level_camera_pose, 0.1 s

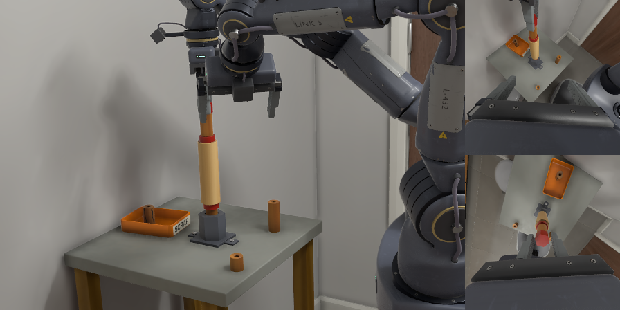R -66 275 1371, 0 100 0, 3 0 100, 36. L -4 254 1196, -8 79 61, 99 0 13, 110. Base. Camera 563, -1 27 96, 100 5 0
R484569593500600500503500600036 L499564549492579561599500513110 B500500500

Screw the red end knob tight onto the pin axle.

R483569593500600500503500600000
